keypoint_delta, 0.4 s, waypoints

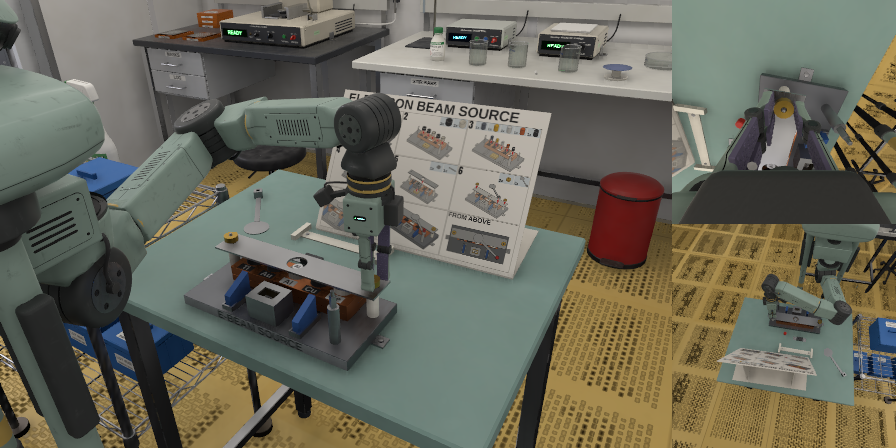R 31 496 726, 0 100 0, -38 0 -92, 24. Base. Camera 595, -2 49 87, 100 5 0

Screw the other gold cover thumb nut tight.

R500500500505500492495500507 B500500500
